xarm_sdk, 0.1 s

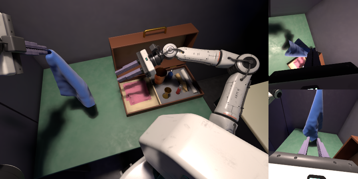R 497 -65 1063, 27 90 -34, 96 -29 0, 33. L 563 156 1284, 59 -36 -72, 63 -35 69, 2. Base. Camera 121 91 1584, 44 -29 -85, -55 -84 -1
right.set_servo_cartesian([497.0, -65.0, 1063.0, 179.7, -70.0, 73.6])
right.set_gripper_position(217)
left.set_servo_cartesian([563.5, 156.4, 1284.0, 136.4, 1.4, 59.7])
left.set_gripper_position(14)
base.move(0.0, 0.0, 0.0)

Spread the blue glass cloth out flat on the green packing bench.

right.set_servo_cartesian([495.9, -75.0, 1062.9, 179.9, -70.0, 72.3])
left.set_servo_cartesian([566.2, 145.2, 1283.9, 136.3, 1.6, 58.7])
left.set_gripper_position(0)
base.move(0.0, 0.0, 0.7)
